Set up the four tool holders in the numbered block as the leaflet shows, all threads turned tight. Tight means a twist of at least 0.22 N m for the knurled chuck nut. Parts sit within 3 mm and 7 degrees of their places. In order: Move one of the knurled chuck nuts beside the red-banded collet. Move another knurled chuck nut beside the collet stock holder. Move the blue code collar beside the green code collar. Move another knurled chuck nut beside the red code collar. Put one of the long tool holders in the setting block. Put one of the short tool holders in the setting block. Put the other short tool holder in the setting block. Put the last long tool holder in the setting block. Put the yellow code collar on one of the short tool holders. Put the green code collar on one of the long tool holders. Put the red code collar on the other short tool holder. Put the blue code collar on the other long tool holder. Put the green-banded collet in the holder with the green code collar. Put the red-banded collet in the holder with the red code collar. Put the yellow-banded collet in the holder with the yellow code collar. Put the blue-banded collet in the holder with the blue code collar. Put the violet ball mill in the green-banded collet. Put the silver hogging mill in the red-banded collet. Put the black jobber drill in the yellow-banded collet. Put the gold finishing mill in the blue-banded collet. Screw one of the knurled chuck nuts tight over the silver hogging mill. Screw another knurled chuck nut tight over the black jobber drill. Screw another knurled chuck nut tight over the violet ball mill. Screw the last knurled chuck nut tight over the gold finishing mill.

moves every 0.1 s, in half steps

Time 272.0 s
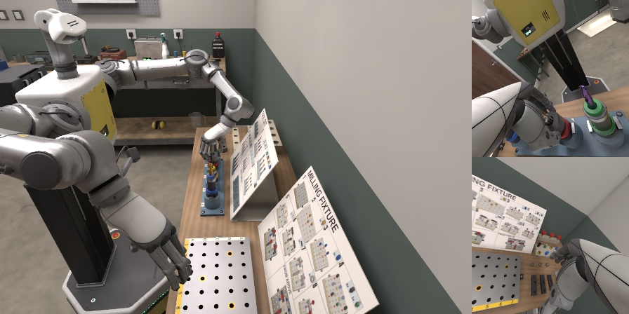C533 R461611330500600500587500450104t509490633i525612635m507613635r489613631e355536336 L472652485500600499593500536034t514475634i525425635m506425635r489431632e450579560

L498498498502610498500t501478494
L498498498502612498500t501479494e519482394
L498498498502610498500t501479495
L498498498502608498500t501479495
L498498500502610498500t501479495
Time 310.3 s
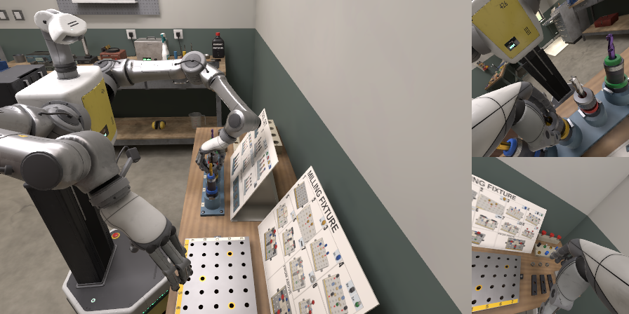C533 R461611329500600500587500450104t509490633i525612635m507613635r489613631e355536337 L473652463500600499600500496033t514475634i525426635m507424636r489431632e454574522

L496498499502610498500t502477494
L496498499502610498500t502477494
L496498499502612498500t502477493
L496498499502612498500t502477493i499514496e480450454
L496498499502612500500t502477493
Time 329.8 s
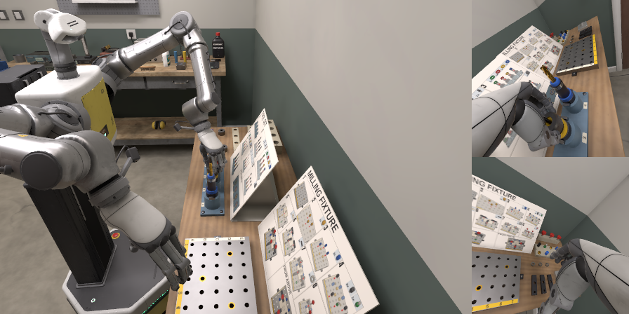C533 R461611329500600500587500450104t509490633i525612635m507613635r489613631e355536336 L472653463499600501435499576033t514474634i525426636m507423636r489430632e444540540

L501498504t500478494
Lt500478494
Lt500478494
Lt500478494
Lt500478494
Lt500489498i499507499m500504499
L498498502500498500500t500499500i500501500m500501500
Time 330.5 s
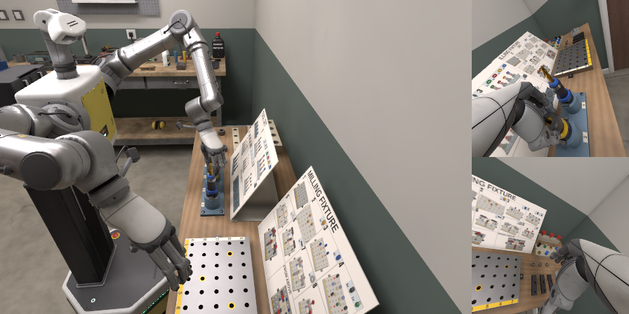C533 R461611329500600500587500450104t509490633i525612635m507613635r489613631e355536336 L473653463500600500438500579034t514474634i525426636m507423635r489430632e443540541

Lt500501500i500499500m500499500r500499500
L498500502500498500500
L498500502500492500500t500500499i500499500m500499500r500498500
L498498502500484500500t500500499i500499500m500498500r500498500
L496500501500460500500t499503500i500495500m500495500r500495500
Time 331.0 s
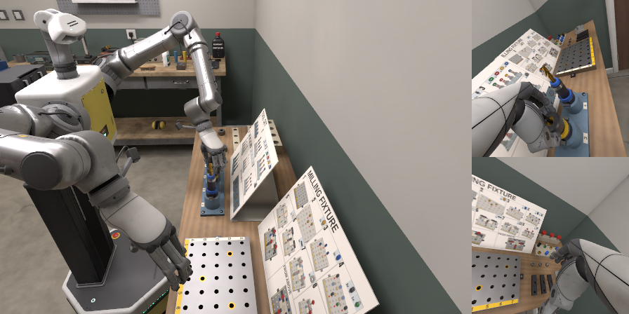C533 R461611329500600500587500450104t509490633i525612635m507613635r489613631e355536336 L473653463499600500435500576038t514477634i525424636m507422636r489428632e444541542

L498500502500422500500t499506500i499491499m500494500r500490500e515528484
L498498500500394498500t499504500i499494499m499497499r500490500
L498496498500386498500m499499500
L496496499502384498500i500501500e509518404
L498498502502384498500
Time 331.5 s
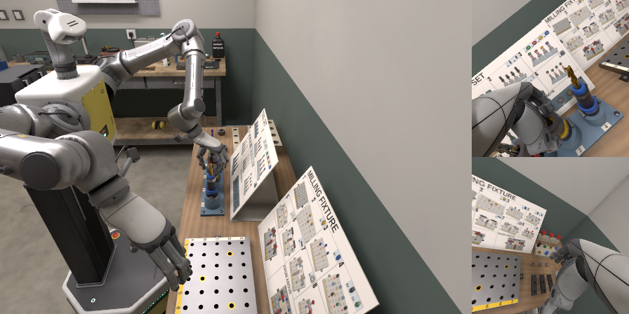C533 R461611329500600500587500450104t509490633i525612635m507613635r489613631e355536336 L473653463499600499400499497049t513482634i524416635m506416636r489417632e447547530

L498498502502384498500m500501500
L496500501502384500500
L496500501502384500500
L496500501502384500500
L498500502502386500500
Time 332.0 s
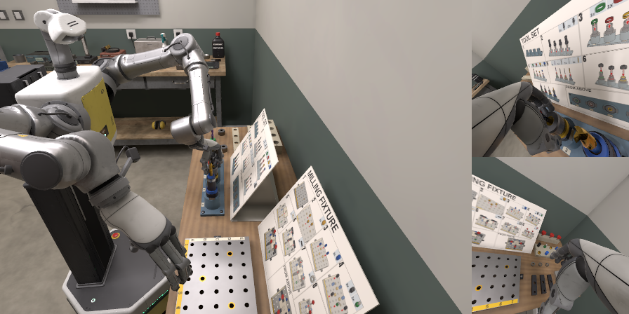C533 R461611329500600500587500450104t509490633i525612635m507613635r489613631e355536336 L473653463500600499453500412048t513482634i525417635m506417636r489417632e449558512

L498500502500386500500e508560467
L498500502500386500500
L496500501500386500500
L496500501500386500500
L498500502498386500500
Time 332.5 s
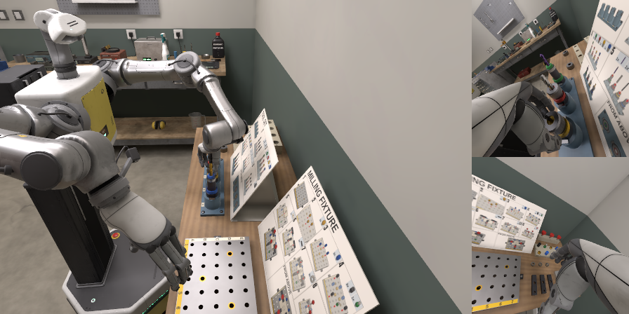C533 R461611329500600500587500450104t509490633i525612635m507613635r489613631e355536336 L473653463500600500543500410048t513482634i525417635m506417636r489417632e451573510

L497500504498386500500
L497500504498386500500
L499498504498386500500e511526575
L497498504498384500500
L498498502498384500500
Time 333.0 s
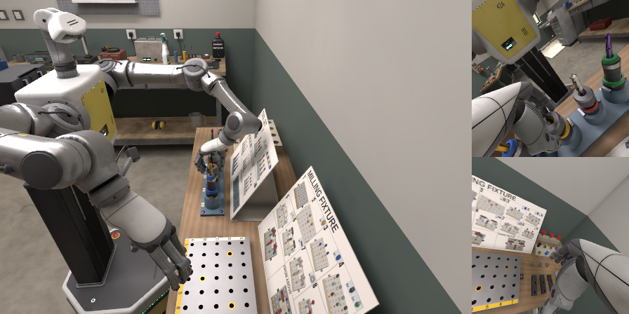C533 R461611329500600500587500450104t509490633i525612635m507613635r489613631e355535336 L473653463500600501600499502048t513482634i525417635m506417636r489417632e454581527

L498500502498386500500
L498498502496386499500
L498498502496386497500e483480607
L497498504496384497500
L496496501496384497500
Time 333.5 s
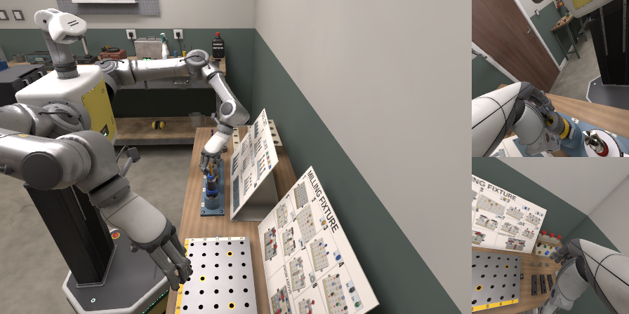C533 R461611330500600500587500450104t509490633i525612635m507613635r489613631e355536336 L473653463500600502558498582048t513482634i525417635m506417636r489417632e452577555

L496494501496386497500
L496496499496386497500
L496496499496410497500
L496494501496454497500
L497496504
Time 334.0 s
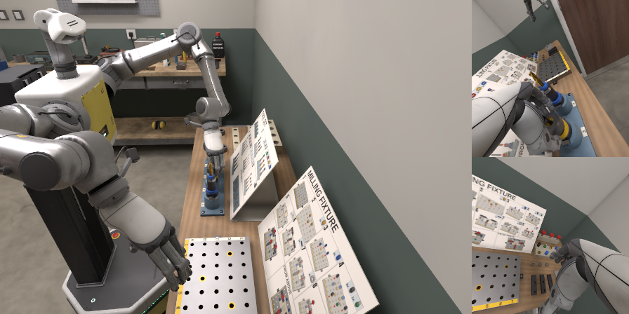C533 R461611329500600500587500450104t509490633i525612635m507613635r489613631e355536336 L472653462499600500469499595048t513482634i525417635m506417636r489417632e446551553

hold
hold
hold
L496498499500502498500t500499500i500501500m500502500r500502500
L496498499500504500500t501495500i500505500m500506499r500506500
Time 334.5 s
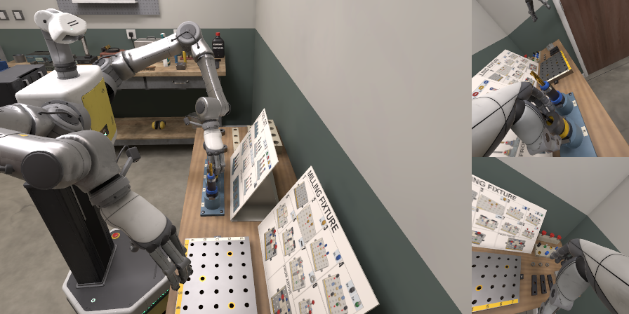C533 R461611330500600500587500450104t509490633i525612635m507613635r489613631e355536336 L473653463500600500469500595048t513482634i525417635m506417636r489417632e446551553

L498498502500504500500t501492500i500508500m500509499r500509500
L498498502500510500500t502490500i500510500m500510500r500511500
L498500500500548500500t501494500i500510500m500506500r500506500
L498500502500590500500t500491498i500503499m500501499r500501499e523638543
L499500506500610500500t502477494i499507497m500503498
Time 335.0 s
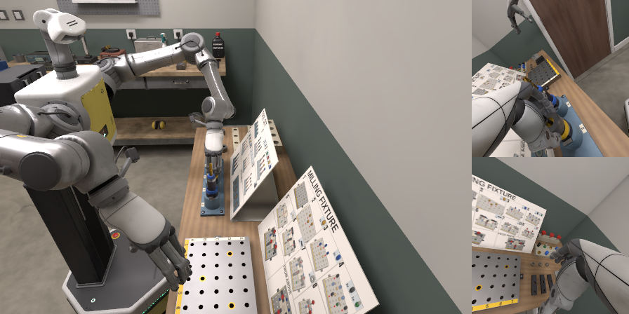C533 R461611329500600500587500450104t509490633i525612635m507613635r489613631e355536336 L473653462500600501502499600035t514477634i525426636m506425636r489428632e449566560

L499500504500616500500t503469490i498513495m500507497r500499500
L498500500500618502500t502472492m500509497
L496498497500618502500t502472491i498518495m500513496r500503500
L496498497500616500500t502472491
L496498499502616500500t502471491m500512497
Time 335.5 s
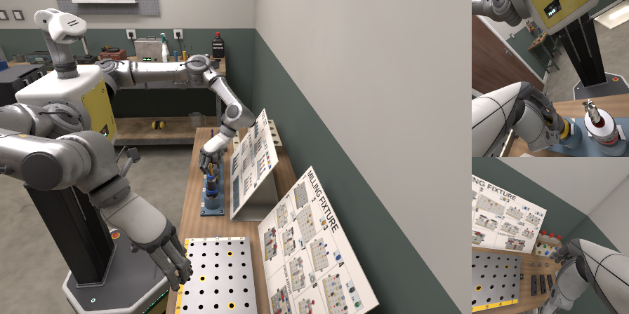C533 R461611329500600500587500450104t509490633i525612635m507613635r489613631e355536336 L473653463500600500582500557033t515474634i525425635m506424635r489429631e454582542

L496498499502616500500t502471491
L496498499502618498500t502471491
L496498499502616498500t502471490
L496498499502616498500t502471490
L496498499502616498500t502471490
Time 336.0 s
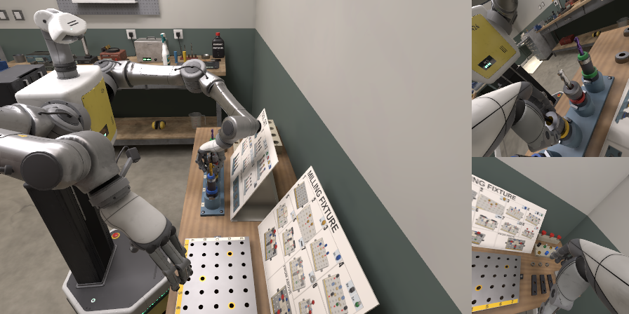C533 R461611329500600500587500450104t509490633i525612635m507613635r489613631e355536336 L473653463500600499586499449033t515474634i525425635m506424635r489430631e453579517

L496498499502618498500t502471491e484452440
L496498499502618498500t502471491
L496498501502618498500t502471491
L496498501502616498500t502471491
L496498501500618498500t502471491
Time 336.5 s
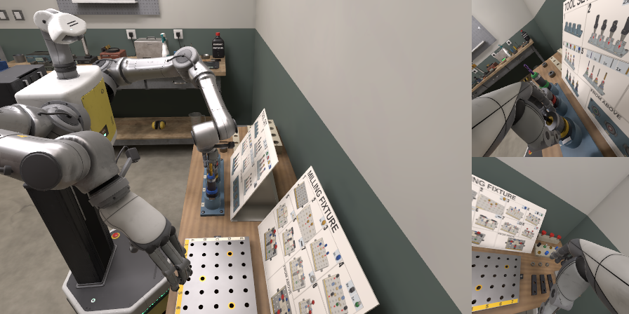C533 R461611329500600500587500450104t509490633i525612635m507613635r489613631e355536336 L473653463500600499498499400033t515474634i525425635m506424635r489430631e450565510

L498496502500616498500t502471491
L498496502500616498500t502471491
L498498502500618500500t502471491
L498498502500614500500t502471491m501511496e492452555
L497496504500600500500t502471491
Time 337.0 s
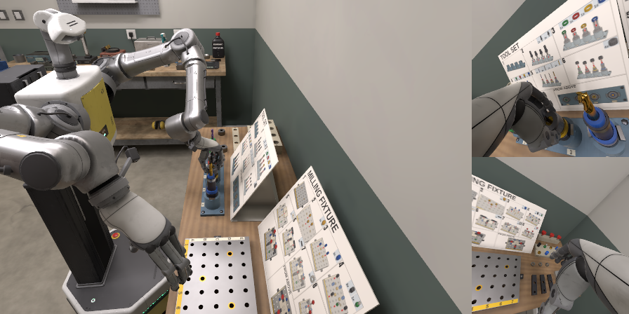C533 R461611329500600500587500450104t509490633i525612635m507613635r489613631e355536336 L473653463499600500413499451033t515474634i525425635m506424635r489430631e448552520

L497496504500584498500t502471491
L498498502500576500500t502471491
L498498502498574500500t502471491
L497496504498574500500t502471491m500512496
L497498506498574500500t501471491
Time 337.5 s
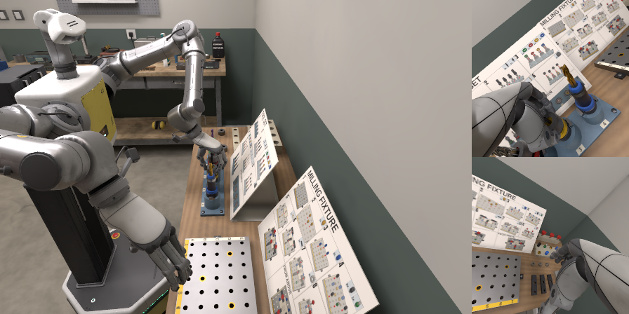C533 R461611329500600500587500450104t509490633i525612635m507613635r489613631e355536336 L473653462500600500401500513033t515474634i525426635m506424635r489430631e447547535

L499498506500576500500t501471491i499516496e493490554
L501498508500574500500t501471491
L503498509498556500500t501472491i498513497m501515495
L506498511498536500500t503472491i498513496m500512497r500504499
L508500514500528500500t502472490m500512496
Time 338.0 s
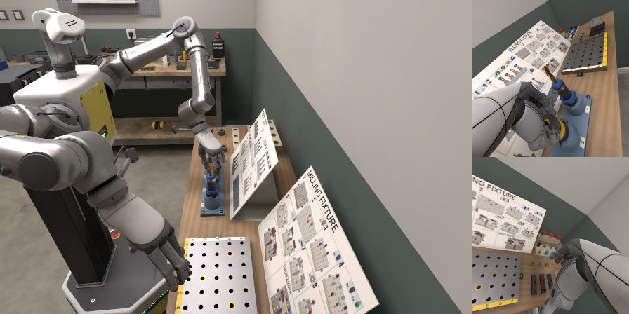C533 R461611329500600500587500450104t509490633i525612635m507613635r489613631e355536336 L471653461500600500425500566030t515472633i525431634m506422636r488429631e446546544

L506500511500526500500t502472491
L505500509500526500500t502472491
L506500509500524500500t502473491i498513496
L507498507500516500500t502473491i498514495e493482481
Lt502472491r501501500e496490487
